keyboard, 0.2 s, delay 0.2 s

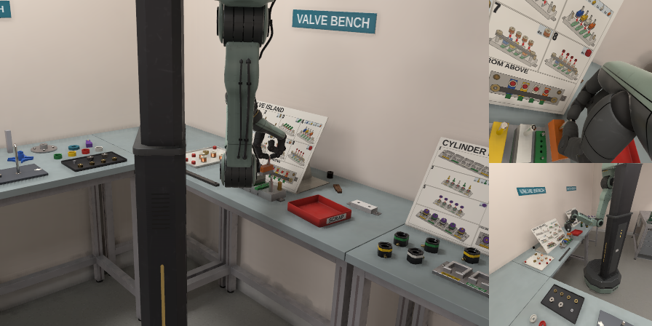R 105 539 1693, 2 100 0, 96 -1 26, 0, tips 22 43 128, 25 65 131, 8 54 76, -13 52 68. Base. Camera 666, 1 31 95, 100 -3 0

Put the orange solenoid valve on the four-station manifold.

> f3 e1
